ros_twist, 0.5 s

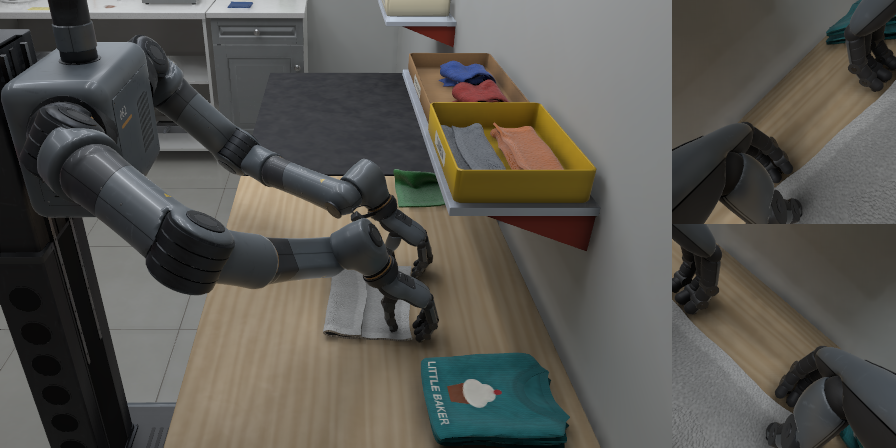R 626 -160 17, -4 -1 -100, 100 0 -4, 28, tips 17 24 123, 26 69 124, 6 69 124, -15 69 121. L 645 27 17, -3 0 -100, -98 21 3, 29, tips 17 -24 124, 26 -70 124, 6 -70 125, -15 -70 121. Base. Camera 477 -1061 782, 1 86 -51, 100 -1 0

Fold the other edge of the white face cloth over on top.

right_twist: {linear: {x: -0.004, y: -0.001, z: -0.003}, angular: {x: 0.00, y: 0.02, z: 0.00}}
right_gripper: {position: 0.006}
right_thumb: {thumb_x: 0.004, thumb_y: 0.042, thumb_z: -0.011}
right_index: {index_x: -0.002, index_y: -0.021, index_z: -0.004}
right_middle: {middle_x: 0.000, middle_y: -0.013, middle_z: -0.003}
right_ring: {ring_x: -0.001, ring_y: -0.010, ring_z: 0.000}
left_twist: {linear: {x: -0.005, y: 0.001, z: -0.001}, angular: {x: 0.00, y: 0.00, z: 0.00}}
left_gripper: {position: 0.002}
left_thumb: {thumb_x: 0.004, thumb_y: -0.048, thumb_z: -0.015}
left_index: {index_x: -0.002, index_y: 0.025, index_z: -0.006}
left_middle: {middle_x: 0.000, middle_y: 0.015, middle_z: -0.004}
left_ring: {ring_x: 0.002, ring_y: 0.012, ring_z: 0.000}
cmd_vel: {linear: {x: 0.000, y: 0.000}, angular: {z: 0.000}}
